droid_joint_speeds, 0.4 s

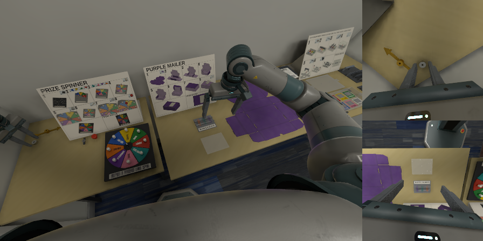R joints 53 46 -49 130 -103 115 -107, 462 -242 1019, 0 0 -100, 0 100 0, 128. L joints 70 61 -102 47 99 -59 56, 580 744 828, 3 9 -100, -94 33 0, 38. Torso joints 805. Base. Camera 125 -10 1518, 55 -9 -83, -17 -99 0

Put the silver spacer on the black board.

[0.00, 0.00, 0.00, 0.00, 0.00, 0.00, 0.00, 0.00, -0.03, -0.02, 0.02, -0.04, 0.02, 0.00, -0.04, 1.00, 0.000, 0.000, 0.000, 0.000]
